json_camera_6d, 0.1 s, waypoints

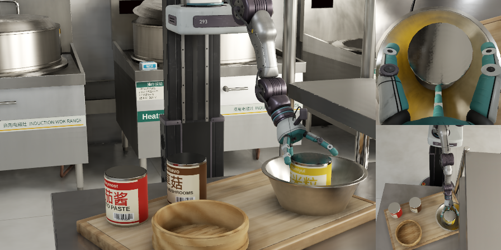R 292 98 1489, 32 84 -44, -91 40 10, 119, tips 0 -75 120, 68 39 118, -58 33 123. Camera 600, -1 -97 -25
{"arm": {"position": [0.292, 0.098, 1.489], "rotation": [-0.257, -0.371, -0.892, -0.911, 0.401, 0.095], "gripper": 0.119, "thumb": [0.000, -0.075, 0.120], "index": [0.068, 0.039, 0.118], "middle": [-0.058, 0.033, 0.123]}}

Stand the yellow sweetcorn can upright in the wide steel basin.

{"arm": {"position": [0.270, 0.060, 1.482], "rotation": [-0.254, -0.372, -0.893, -0.912, 0.398, 0.094], "gripper": 0.119, "thumb": [0.000, -0.075, 0.120], "index": [0.069, 0.039, 0.118], "middle": [-0.058, 0.033, 0.123]}}
